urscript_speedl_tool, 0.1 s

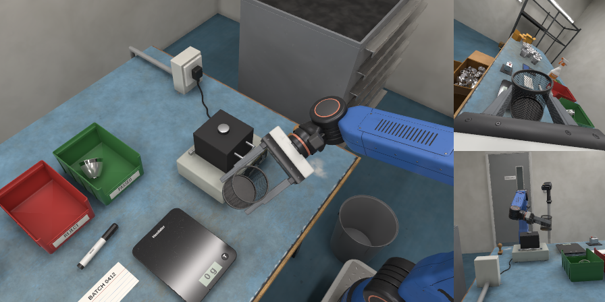R 24 708 437, -79 33 -51, -61 -41 68, 78. Camera 893, 0 78 62, 100 0 0

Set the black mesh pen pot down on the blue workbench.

speedl(in_tool([-0.149, -0.126, 0.027, 0.21, 0.12, 0.63]), a=5)
rq_move(118)
